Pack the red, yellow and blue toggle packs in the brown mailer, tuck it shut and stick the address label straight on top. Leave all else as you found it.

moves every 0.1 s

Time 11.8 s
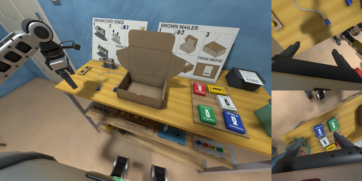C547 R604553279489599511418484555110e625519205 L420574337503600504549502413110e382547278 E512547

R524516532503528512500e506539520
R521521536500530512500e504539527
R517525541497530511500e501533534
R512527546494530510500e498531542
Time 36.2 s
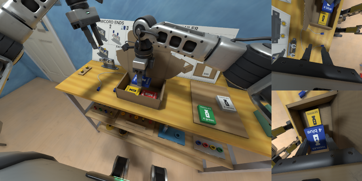C547 R505573333500600500534500594055e564527292 L455541356523597492467500406032e408522307 E512547

R500528500
R500535500
R500534500
R500527500
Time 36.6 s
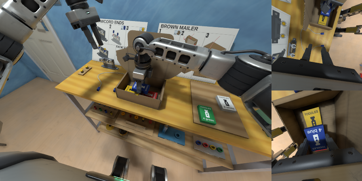C547 R505586333500600500534500594055e564533292 L455541356523597492467500406032e408522307 E512547

R500518501500500500513
R501509500
hold
R500500500
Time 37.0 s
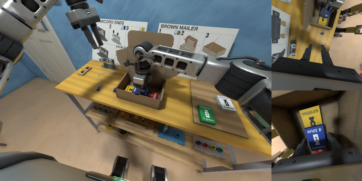C547 R505591333500600500534500594068e564536292 L455541356523597492467500406032e408522307 E512547

R500497500
R500484500
R501468500
R507459497 L501500500
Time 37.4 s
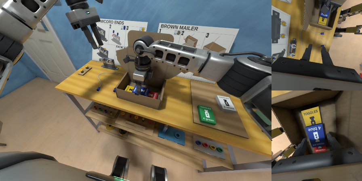C547 R505584333500600500534500594068e564532292 L455541356523597492467500406032e408522307 E512547

R515458493500500500495 L503500501e501496500
R526463488 L508500504e504491501
R535469484500500500496 L512499506e507490502
R542474480 L517500508e512489505
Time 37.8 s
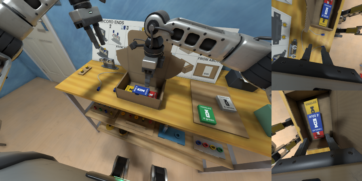C547 R515568328500600501534500594059e575525290 L458541357523597492467500406032e410519308 E512547

R547476478499500500496e545482480 L520500509500501500500e515488505
R549478477e546481475 L521500510
R548478478500500500495e543479471 L521499510
R544480485501500503500e539485470 L521500510
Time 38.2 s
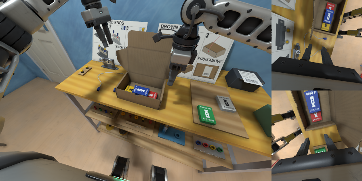C547 R536558319499600501534499594050e595517279 L467541362523597491466499406032e418515311 E512547

R539482494501500506494e534494471 L520500510
R533485506503500511500 L519500509
R526487517505500516493 L516500507
R520489528507500521500 L509500504
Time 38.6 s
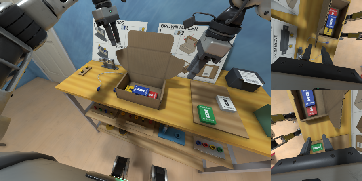C547 R550551321483598506534500594037e607518268 L475541365523597491466499406032e427514313 E512547

R515491535508500523495
R512492536508500522500
R509493532508500519500
R505496519505501512500
